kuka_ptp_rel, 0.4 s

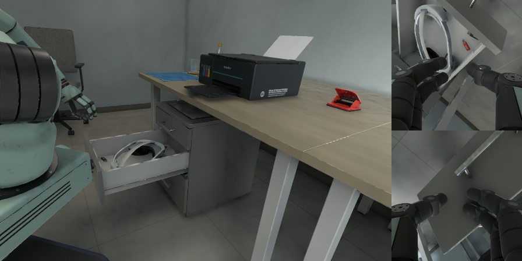R joints -62 94 -19 99 -91 40 127, 501 41 99, 57 -38 -73, 81 14 56, 30, tips 0 -28 176, 15 27 178, -15 22 176. L joints 5 62 -12 73 22 51 -146, 743 187 256, 16 -52 -84, 14 85 -50, 32, tips 0 28 177, 15 -26 178, -15 -27 178. Torso joints 294. Camera -209 -575 673, 91 18 -38, 22 -97 7

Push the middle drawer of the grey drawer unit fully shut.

R: PTP_REL {A1 4.21, A2 1.69, A3 -6.95, A4 0.52, A5 -10.76, A6 -3.92, A7 8.77}
R: GRIP(33.2)
R: SET_middle({middle_x 0.0, middle_y 3.3, middle_z 1.2})
L: PTP_REL {A1 0.08, A2 -0.07, A3 0.04, A4 0.06, A5 -0.03, A6 0.03, A7 -0.10}
L: GRIP(32.8)
